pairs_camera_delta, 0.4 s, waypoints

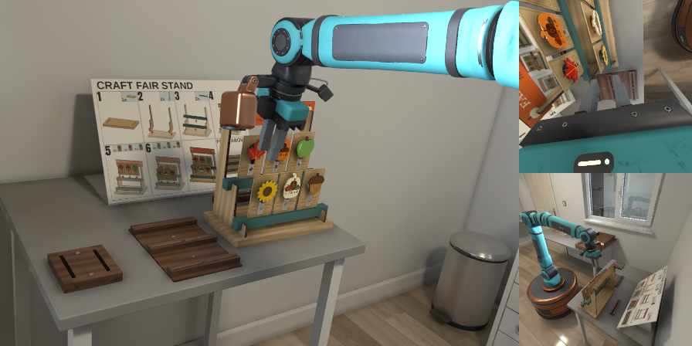R 18 -47 1033, -24 83 50, 52 54 -66, 26. Camera 518, 13 -93 -33

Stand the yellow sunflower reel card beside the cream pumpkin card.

position x=+42 y=+20 z=-61 rotation rx=+13.3 ry=-1.5 rz=+9.4
